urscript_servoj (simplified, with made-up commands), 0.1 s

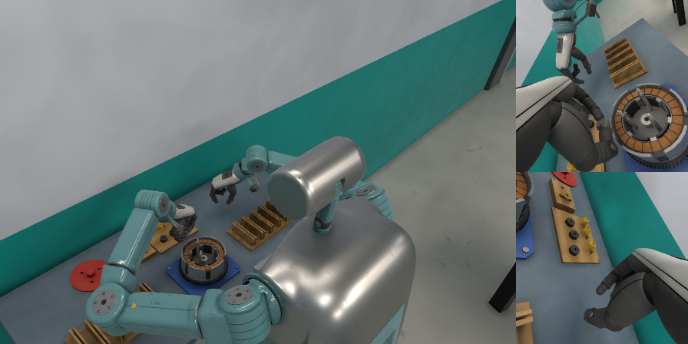R joints 63 40 -53 101 56 -69 7, 562 -166 94, 5 -7 -100, 76 65 0, 14, tips 15 26 125, 16 67 125, 6 43 74. L joints 75 35 -62 103 86 -73 -11, 475 67 151, -8 -2 -100, -29 96 0, 6, tips 18 -32 106, 18 -61 108, 6 -45 63. Torso joints 279. Base. Camera -261 653 1142, 50 -61 -62, -72 -69 9
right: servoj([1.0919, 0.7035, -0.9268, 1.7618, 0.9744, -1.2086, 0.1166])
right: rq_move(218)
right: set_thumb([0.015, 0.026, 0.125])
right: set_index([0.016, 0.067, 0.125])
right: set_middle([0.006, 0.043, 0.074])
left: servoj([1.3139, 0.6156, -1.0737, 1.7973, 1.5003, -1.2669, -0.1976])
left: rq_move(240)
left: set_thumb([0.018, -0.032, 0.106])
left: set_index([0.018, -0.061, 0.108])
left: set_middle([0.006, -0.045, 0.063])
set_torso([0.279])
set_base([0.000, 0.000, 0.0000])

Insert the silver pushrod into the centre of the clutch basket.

right: rq_move(217)
right: set_index([0.015, 0.068, 0.126])
left: servoj([1.3180, 0.5663, -1.0772, 1.8082, 1.5618, -1.3022, -0.2897])
left: rq_move(255)
left: set_thumb([0.018, -0.034, 0.105])
left: set_index([0.018, -0.057, 0.106])
